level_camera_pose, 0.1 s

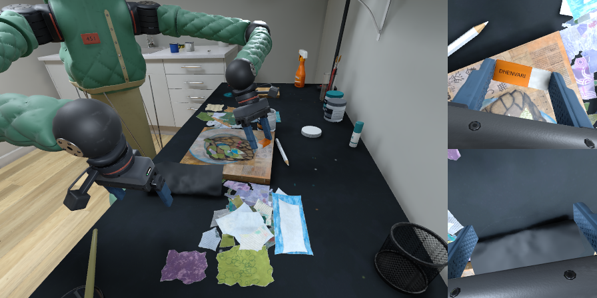R -197 334 342, 6 96 27, -98 0 21, 108. L 99 340 575, 28 91 -30, -73 1 -68, 61. Camera 1201, -3 53 84, 100 5 0
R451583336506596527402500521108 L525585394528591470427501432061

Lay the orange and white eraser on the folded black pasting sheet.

L513584389522591466416500445051
